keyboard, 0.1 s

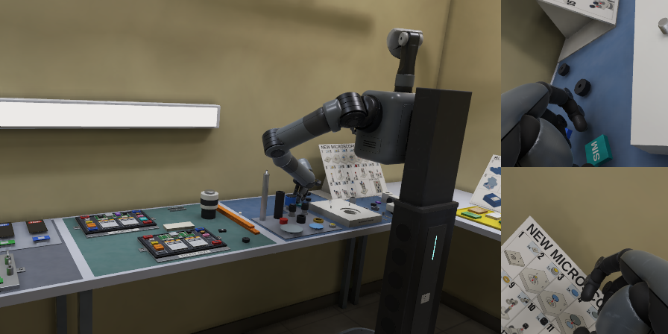R 593 264 2185, 0 100 0, -72 0 70, 16, tips 17 24 108, 26 69 109, 6 44 75, -13 40 67. L 275 570 1944, -18 98 11, -34 4 -94, 21, tips 17 -20 108, 26 -72 109, 6 -43 75, -13 -40 67. Base. Camera 588, 2 21 98, 100 -8 0

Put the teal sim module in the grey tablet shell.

L> f4 w1 x1
